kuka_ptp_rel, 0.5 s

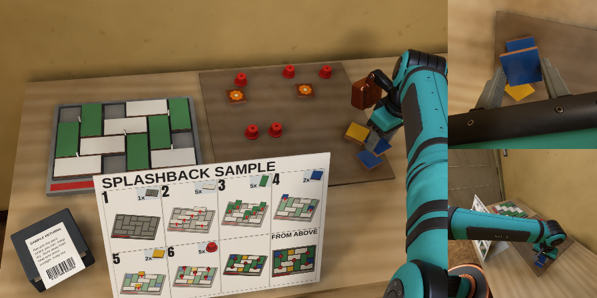R joints 36 4 103 0 73 -51, 566 -370 88, 0 0 -100, -25 97 0, 49. Base. Camera 111 231 884, 54 -24 -81, -32 -95 6

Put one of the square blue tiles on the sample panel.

PTP_REL {A1 -5.90, A2 -1.24, A3 0.57, A4 0.72, A5 0.75, A6 9.10}
GRIP(40.4)
